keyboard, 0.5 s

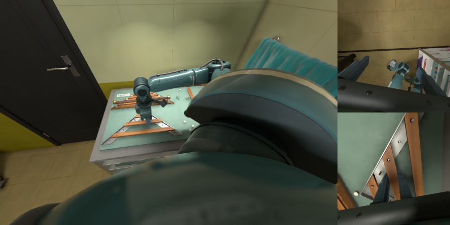R -105 467 360, -1 100 0, 14 0 -99, 20. L -486 265 -246, -1 100 0, 13 0 99, 110. Base. Head -51 48. Camera 503, 0 75 67, 100 0 0

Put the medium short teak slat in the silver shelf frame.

R> f7 x20
